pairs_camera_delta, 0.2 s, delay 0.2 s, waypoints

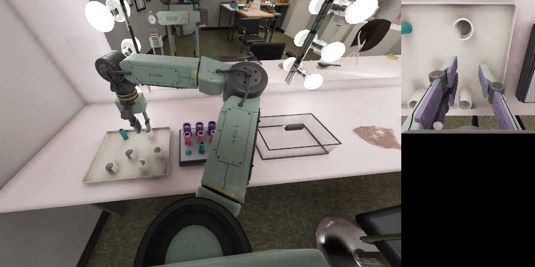R -243 -28 565, 1 66 75, 100 -8 6, 30. Base. Head -6 49. Camera 534, 0 -66 -75

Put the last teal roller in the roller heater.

position x=-128 y=-15 z=+36 rotation rx=+0.1 ry=+0.2 rz=+0.6 | base forward=+0 left=+0 turn_left=+0.0
